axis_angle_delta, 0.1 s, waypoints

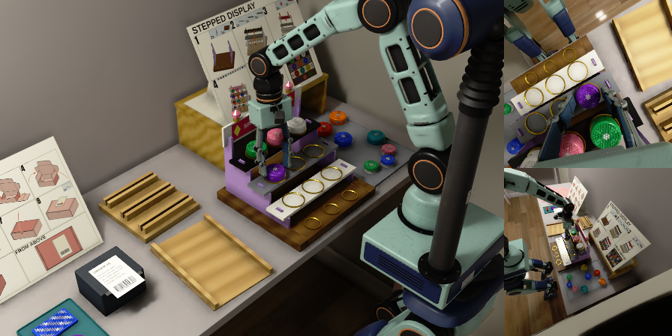R 441 86 152, -16 5 -99, 25 97 0, 61. Base. Camera -510 1113 1206, 56 -56 -61, -71 -70 -1

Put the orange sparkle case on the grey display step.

position: -0.1 -0.6 2.7; gripper: 6.1
base: 0.0 0.0 0.0
